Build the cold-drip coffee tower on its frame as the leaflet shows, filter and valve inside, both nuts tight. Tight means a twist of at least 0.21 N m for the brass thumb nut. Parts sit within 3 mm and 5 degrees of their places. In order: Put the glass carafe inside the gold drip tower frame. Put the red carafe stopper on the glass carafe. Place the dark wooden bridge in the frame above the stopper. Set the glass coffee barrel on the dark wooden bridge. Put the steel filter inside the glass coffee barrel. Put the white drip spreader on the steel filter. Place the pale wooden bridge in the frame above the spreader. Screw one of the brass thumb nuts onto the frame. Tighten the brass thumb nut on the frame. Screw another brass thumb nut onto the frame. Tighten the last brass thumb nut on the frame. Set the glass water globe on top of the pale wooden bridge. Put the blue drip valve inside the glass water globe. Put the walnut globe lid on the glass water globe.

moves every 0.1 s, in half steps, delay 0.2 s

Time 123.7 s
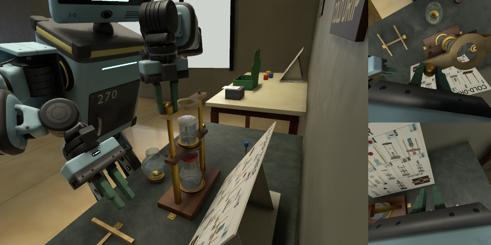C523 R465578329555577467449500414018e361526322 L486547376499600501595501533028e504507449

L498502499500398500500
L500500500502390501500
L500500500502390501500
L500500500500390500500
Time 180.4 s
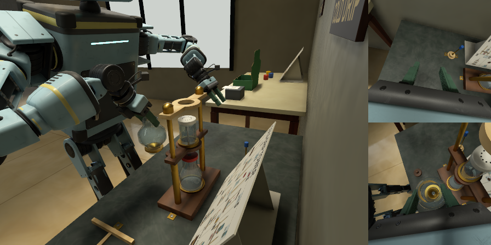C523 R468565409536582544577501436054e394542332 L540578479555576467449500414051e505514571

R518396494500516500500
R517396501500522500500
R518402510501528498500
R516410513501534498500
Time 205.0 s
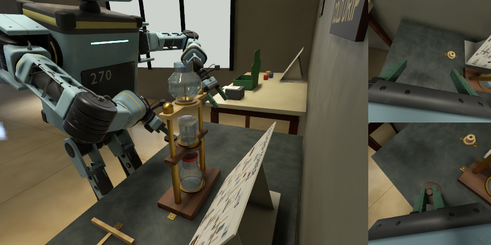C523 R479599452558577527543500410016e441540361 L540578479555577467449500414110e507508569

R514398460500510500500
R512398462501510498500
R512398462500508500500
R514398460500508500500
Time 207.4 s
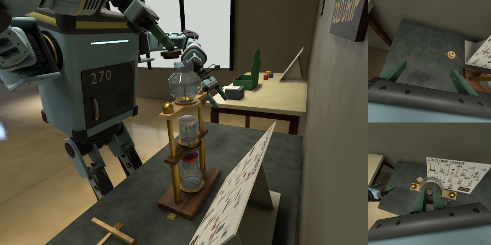C523 R492508397564576495492500400016e418484334 L540578479555577467449500414110e507508569

R526514500
R513510499
hold
hold
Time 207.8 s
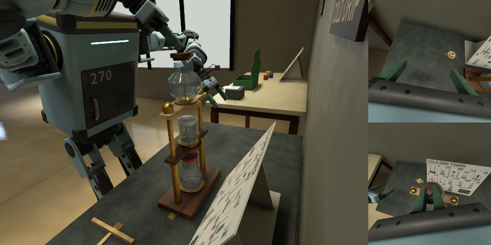C523 R499510397563577493492498400016e422484337 L540578479555577467449500414110e507508569

hold
R500502500
R500504500
R500504500
R500506500
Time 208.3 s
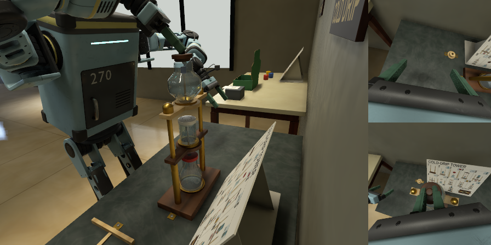C523 R499510397563577494492498400016e422485337 L540578479555577467449500414110e507508569

R500508500
R500510500
R500512500
R501496498
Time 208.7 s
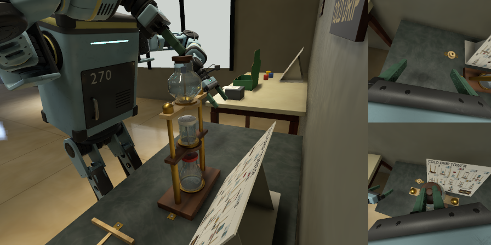C523 R499511397564577493492498400016e422485336 L540578479555577467449500414110e507508569

hold
hold
hold
hold
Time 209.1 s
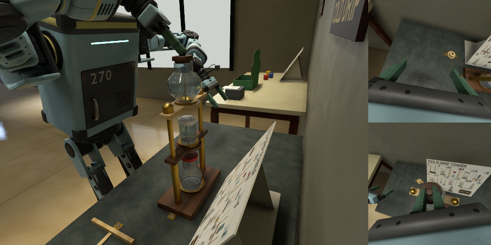C523 R499511396563577494492498400016e422485336 L540578479555577467449500414110e507508569

hold
R501498503
R500496504
R502496505
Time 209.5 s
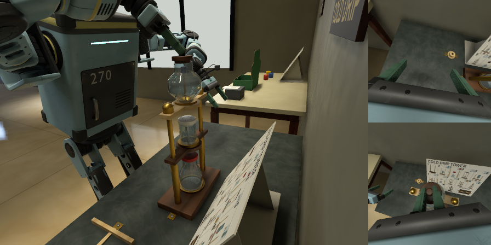C523 R499511396563577493492498400016e422485336 L540578479555577467449500414110e507508569

R502498505
R503498503
hold
R500500500
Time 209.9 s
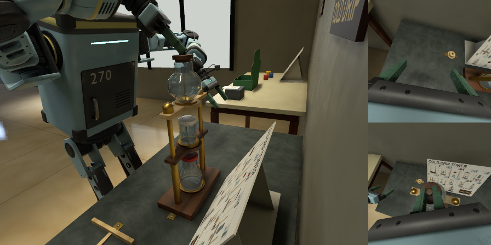C523 R500511398563577494492498400016e423485337 L540578479555577467449500414110e507508569

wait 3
R500502500
R500504500
R498508499
R498510499
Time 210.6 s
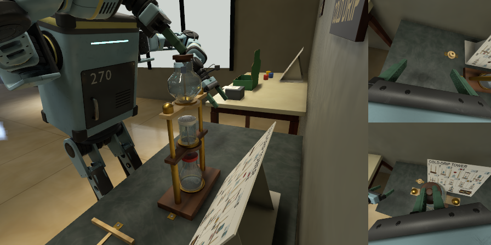C523 R500511398563577494492498400016e423485337 L540578479555577467449500414110e507508569

R500510500
R500508500
R500508500
R500506500
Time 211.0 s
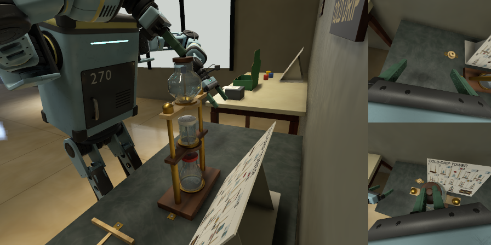C523 R500512398563577493492498400016e423486337 L540578479555577467449500414110e507508569

hold
R500500500500500500500
hold
hold
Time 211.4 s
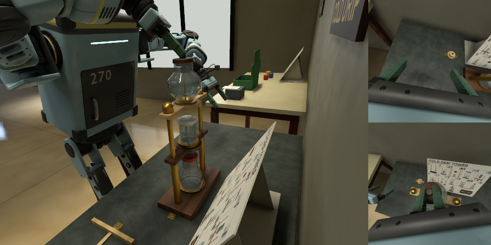C523 R500513398564577494492499400016e423486337 L540578479555577467449500414110e507508569

hold
hold
hold
R500500500499500502520
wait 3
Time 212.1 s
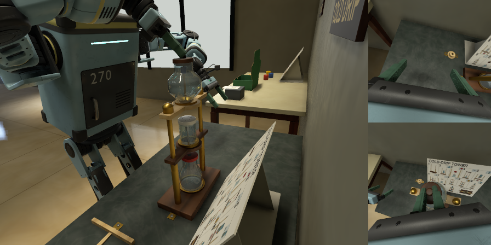C523 R500513398564577494492498400017e423486337 L540578479555577467449500414110e507508569

hold
hold
R487482501
R470466500500500500510
R453464487
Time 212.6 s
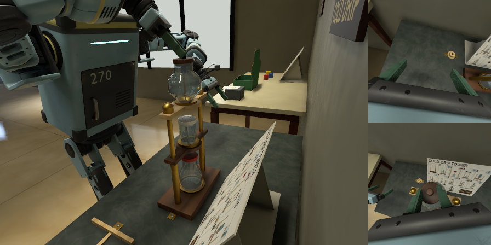C523 R500513398563577493492498400036e423486337 L540578479555577467449500414110e507508569

R441478469500500500525
R442516448
R449550431502498501533
R456568423
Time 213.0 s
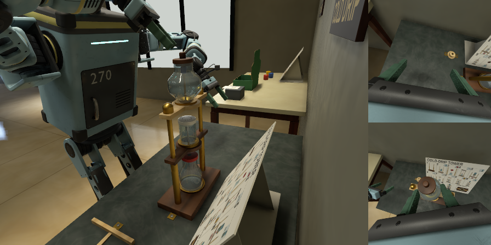C523 R490507395564577493492498400060e416484334 L540578479555577467449500414110e507508569

R458566424502500501526
R458568424
R462568426500498500500
R475572429500500500500
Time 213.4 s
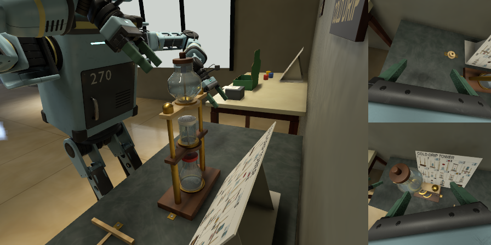C523 R480519379564577495493499400107e396495324 L540578479555577467449500414110e507508569

R486576434502506501500
R482582438502516501500e441524501
R469586444500524500500
R459586448498526499500
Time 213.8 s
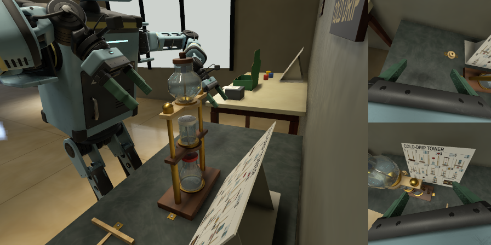C523 R474535363564577495491500400110e376505322 L540578479555577467449500414110e507508569

R455584447498528499500
R451588445500528500500
R451588445500528500500
R452584448500526500500
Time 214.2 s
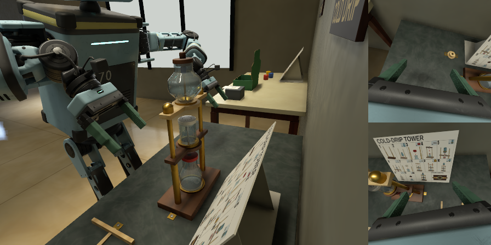C523 R467554350562577482473500404110e364510324 L540578479555577467449500414110e507508569

R456576454498524499500
R465560464498520499500
R478542476500514500500
R488520486
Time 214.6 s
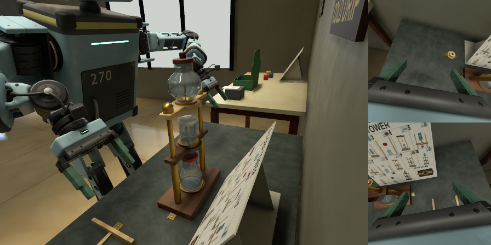C523 R456573339557577471454500411110e355513326 L540578479555577467449500414110e507508569

R498506495
hold
hold
hold
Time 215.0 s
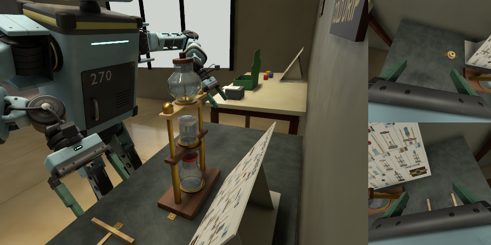C523 R453578335555577467449500414110e353513327 L540578479555577467449500414110e507508569

hold
hold
hold
hold
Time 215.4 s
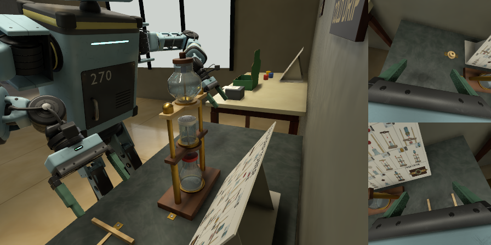C523 R453578336555577467449500414110e353514327 L540578479555577467449500414110e507508569

hold
hold
hold
hold
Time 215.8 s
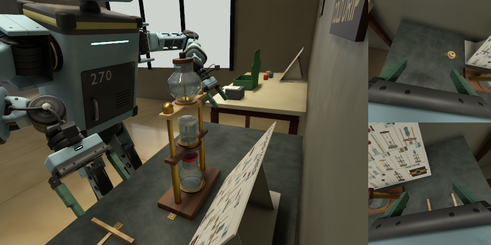C523 R453578336555577467449500414110e353514327 L540578479555577467449500414110e507508569

done
